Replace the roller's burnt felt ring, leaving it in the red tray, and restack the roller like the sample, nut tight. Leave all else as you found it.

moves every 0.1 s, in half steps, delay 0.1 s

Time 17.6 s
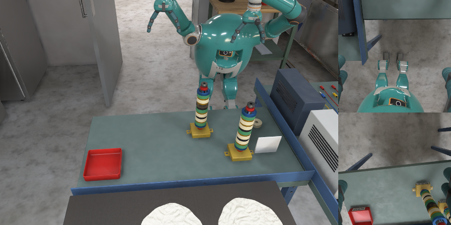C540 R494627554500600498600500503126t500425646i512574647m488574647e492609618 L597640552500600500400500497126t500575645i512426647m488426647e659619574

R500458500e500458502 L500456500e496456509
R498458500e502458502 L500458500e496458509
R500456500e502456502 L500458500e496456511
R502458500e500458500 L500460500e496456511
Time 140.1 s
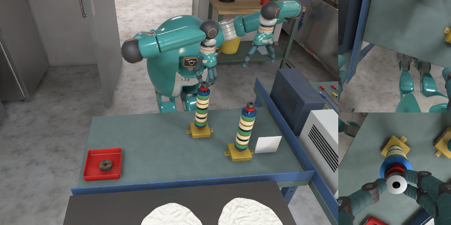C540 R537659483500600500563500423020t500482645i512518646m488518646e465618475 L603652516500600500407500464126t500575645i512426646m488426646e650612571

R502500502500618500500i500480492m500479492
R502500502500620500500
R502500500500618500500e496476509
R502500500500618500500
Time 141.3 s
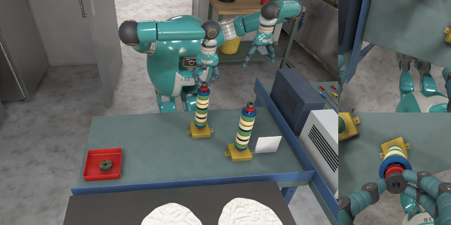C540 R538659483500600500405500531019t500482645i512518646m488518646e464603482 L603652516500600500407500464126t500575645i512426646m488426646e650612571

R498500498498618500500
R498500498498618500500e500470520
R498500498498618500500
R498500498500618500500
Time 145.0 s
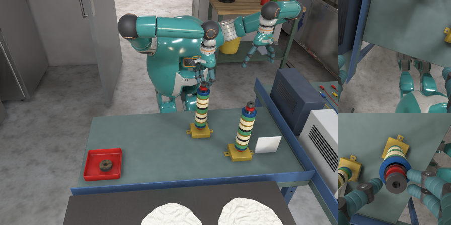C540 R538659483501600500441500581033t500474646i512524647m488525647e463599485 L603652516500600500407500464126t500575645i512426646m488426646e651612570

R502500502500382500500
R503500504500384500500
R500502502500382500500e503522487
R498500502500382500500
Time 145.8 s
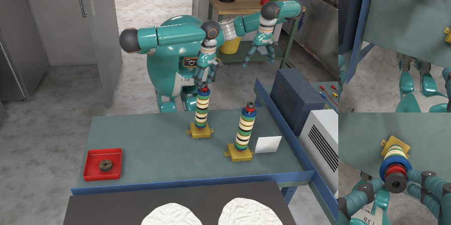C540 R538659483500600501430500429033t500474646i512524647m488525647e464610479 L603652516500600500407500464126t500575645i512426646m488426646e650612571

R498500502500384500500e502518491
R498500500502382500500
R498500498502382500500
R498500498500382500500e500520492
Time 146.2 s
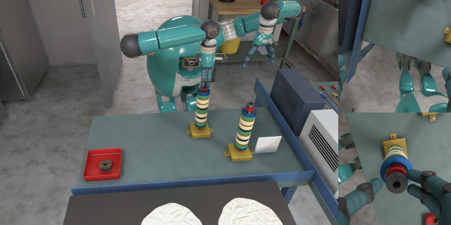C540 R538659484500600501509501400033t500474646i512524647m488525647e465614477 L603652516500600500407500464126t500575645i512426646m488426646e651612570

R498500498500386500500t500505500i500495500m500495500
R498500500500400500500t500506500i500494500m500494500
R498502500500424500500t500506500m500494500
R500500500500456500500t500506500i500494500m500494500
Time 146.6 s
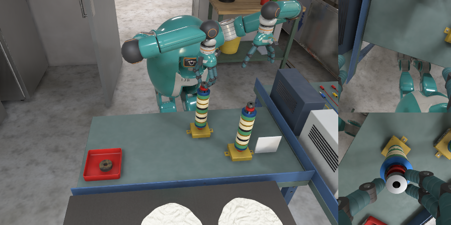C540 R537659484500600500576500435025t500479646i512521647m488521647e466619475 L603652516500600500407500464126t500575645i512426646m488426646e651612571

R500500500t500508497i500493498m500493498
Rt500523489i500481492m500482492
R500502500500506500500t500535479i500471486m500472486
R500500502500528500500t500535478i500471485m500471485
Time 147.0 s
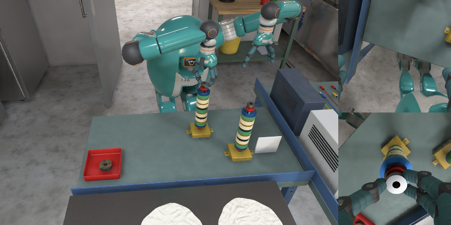C540 R537659483500600500583500444020t500482645i512519647m488518647e466620474 L603652516500600500407500464126t500575645i512426646m488426646e651612570

R500500502500558500500t500536477i500470485m500470485
R502500502500588500500e496476509
R502498502500608500500
R502498502500616500500
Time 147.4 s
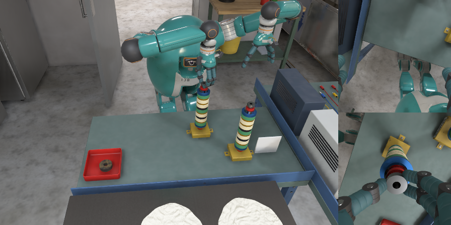C540 R538659484500600500547500412019t500483645i512518646m488518646e465618475 L603652516500600500407500464126t500575645i512426646m488426646e651612571

R502500500500618500500
R502498500500618500500e496476509
R502498500500620500500
R502500498500620500500e497470515
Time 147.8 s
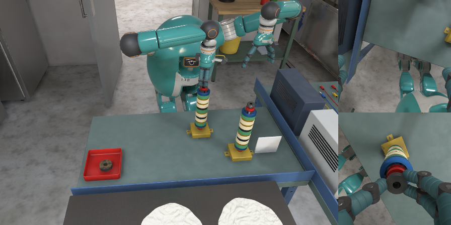C540 R538659484500600500464500407018t500483645i512518646m488518646e465613477 L603653516500600500407500464126t500575645i512426646m488426646e650612571

R502500498500620500500
R502498498500618500500
R502498498500618500500
R500498498500618500500e499474515
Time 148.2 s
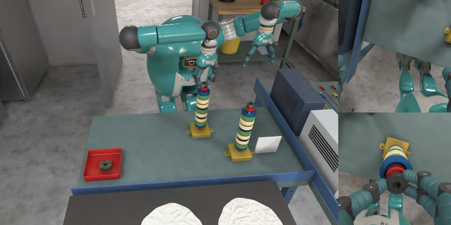C540 R539659483500600500405500468018t500483645i512518646m488518646e464608480 L603652516500600500407500464126t500575645i512426646m488426646e651612571

R500500498498618500500
R500500498498618500500
R498498498500618500500e497476515
R498498498500620500500
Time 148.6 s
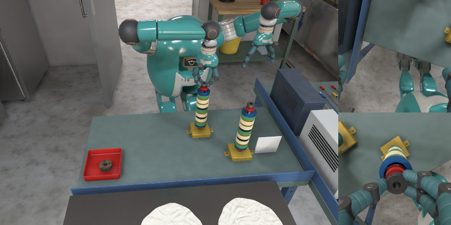C540 R538659483500600500414500552018t500483645i512518646m488518646e464603483 L603652516500600500407500464126t500575645i512426646m488426646e651612571

R498500498498618500500e498472519
R496498499498618500500
R496498501500618500500
R496500501500618500500e501470522
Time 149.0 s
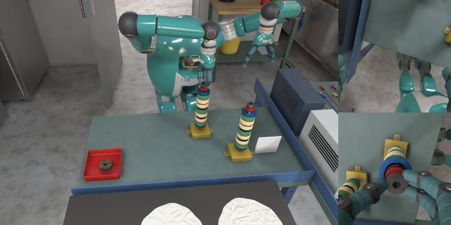C540 R538659482500600500484500599018t500483645i512518646m488518646e464597486 L603653516500600500407500464126t500575645i512426646m488426646e651612570

R496498501498616500500
R498498500498602500500
R502498502500580500500m500467484
R505498497500546500500i500475487m500465482
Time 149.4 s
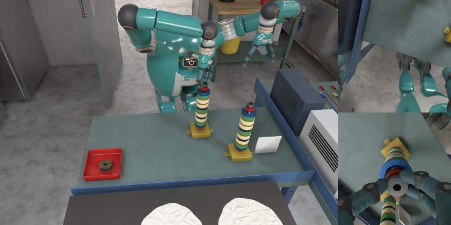C540 R537660483500600500557500582017t500484644i512514645m488521647e464591491 L602652516500600500407500464126t500575645i512426646m488426646e650612571

Ri500478488m500464482
R509498492i500482491m500463482
R509498492498500498500
hold
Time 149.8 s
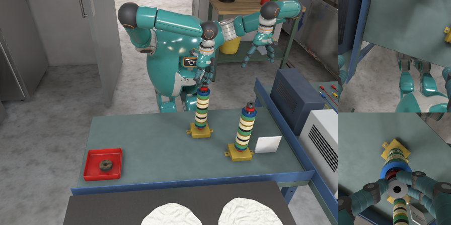C540 R536660484499600501568500573015t500484644i512510644m488522647e464590492 L602652516500600500407500464126t500575645i512426646m488426646e650612571

hold
Rt500527485i500487494m500471487
Rt500510496i500495498m500489497
Rt500499500i500501500m500501500
Rt500498500i500502500m500502500
Rt500497500i500502500m500503500
Rt500497500i500503500m500503500
Rt500491501i500514501m500507500
Rt500491501i500517502m500503500
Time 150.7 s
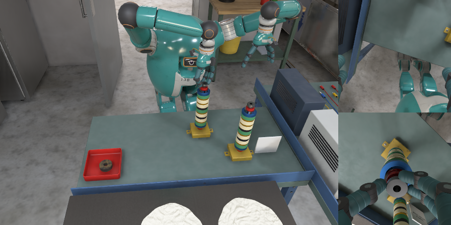C540 R536659483499600500568500573023t500480644i512514645m488525647e464590492 L602652516500600500407500464126t500575645i512426646m488426646e651612571

Ri500517501
Ri500507500
Rt500496500i500504500m500502499
R500492502t500488500i500509500m500511499
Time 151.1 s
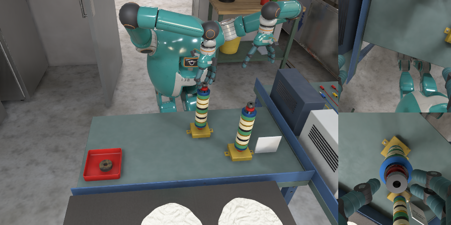C540 R538659482500600500568500573042t500471645i512531646m488529647e464590491 L603653516500600500407500464126t500575645i512426646m488426646e651612571

R500484500t500485500i500512500m500514499
R498468502i500510500m500511500
R495452505m500506500
R487434515
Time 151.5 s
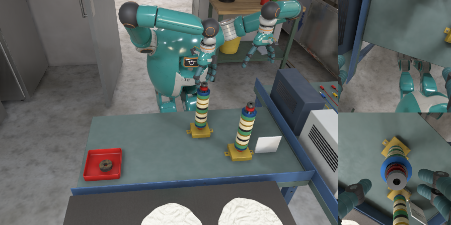C540 R537656483500600500568500573066t500458645i512541646m488540646e464589492 L603653516500600500407500464126t500575645i512426646m488426646e651612571

R474424524e472490514
R468418533e467496509
R464424534e469498509
R473444526e478494511
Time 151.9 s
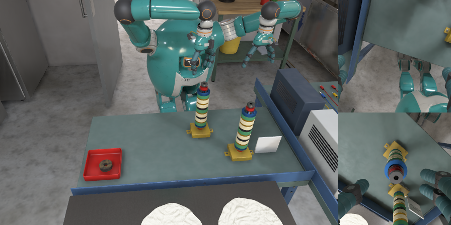C540 R533640488500600500568500574070t500456645i512543646m488542646e459587495 L603653516500600500407500464126t500575645i512426646m488426646e651612571

R485468515
R495484507
hold
hold
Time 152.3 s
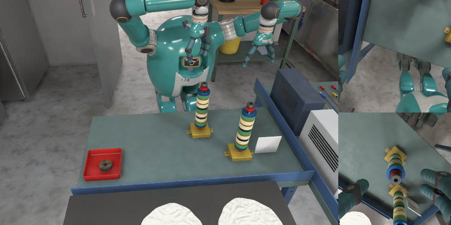C540 R529632492500600499568500574070t500456645i512543646m488542646e455586497 L603652516500600500407500464126t500575645i512426646m488426646e651612571

hold
hold
hold
hold
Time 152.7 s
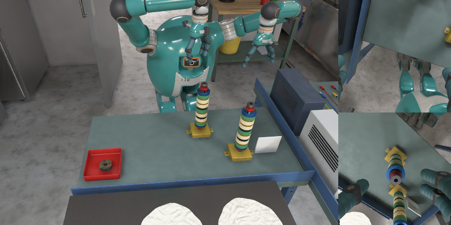C540 R529632492500600500568500574070t500456645i512543646m488542646e456586497 L603652516500600500407500464126t500575645i512426646m488426646e651612571

hold
hold
hold
hold
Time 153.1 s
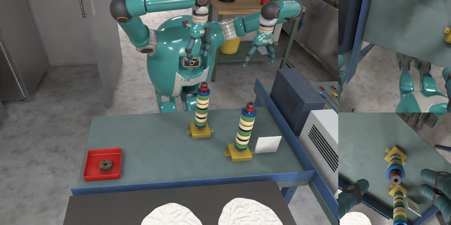C540 R529632492500600500568500574070t500456645i512543646m488542646e456586497 L603652516500600500407500464126t500575645i512426646m488426646e651612571

done
